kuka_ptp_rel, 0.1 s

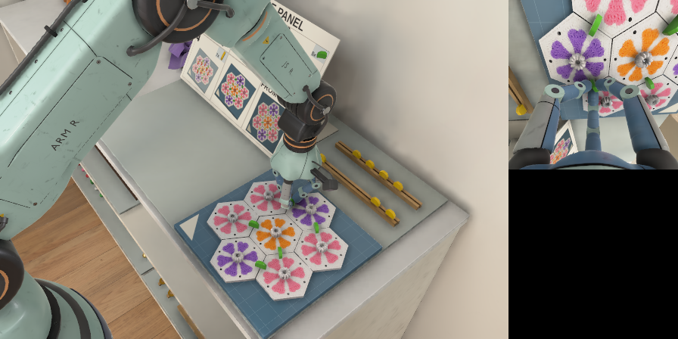R joints -1 41 97 1 38 -150, 497 11 47, -6 1 -100, -86 50 6, 7, tips 0 -11 145, 11 6 147, -9 5 145. Torso joints 291. Base. Camera 74 -425 776, 41 54 -73, 79 -61 -1

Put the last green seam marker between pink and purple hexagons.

GRIP(0.0)
